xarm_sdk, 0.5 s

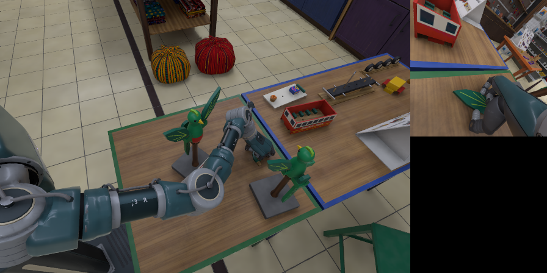R 705 -234 -3, 1 -1 -100, 45 -89 1, 22, tips 16 21 106, 17 72 107, 6 44 64, -10 41 57, -21 41 52. Base. Camera 233 -422 748, 39 42 -81, 76 -65 3
arm.set_servo_cartesian([705.0, -233.5, -3.3, 179.3, -0.4, 26.6])
arm.set_gripper_position(195)
arm.move_thumb(16.5, 21.1, 106.4)
arm.move_index(16.6, 72.1, 107.3)
arm.move_middle(6.2, 44.0, 63.7)
arm.move_ring(-9.7, 40.9, 57.1)
arm.move_little(-21.5, 40.5, 51.8)
base.move(0.0, 0.0, 0.0)

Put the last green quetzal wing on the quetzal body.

arm.set_servo_cartesian([704.5, -234.4, 21.1, 179.3, -0.4, 26.6])
arm.set_gripper_position(62)
arm.move_thumb(17.3, 28.7, 104.0)
arm.move_index(17.7, 64.4, 104.7)
arm.move_middle(6.2, 45.0, 63.0)
arm.move_ring(-10.6, 43.5, 55.5)
arm.move_little(-21.1, 40.6, 51.6)
base.move(0.0, -0.1, 0.0)
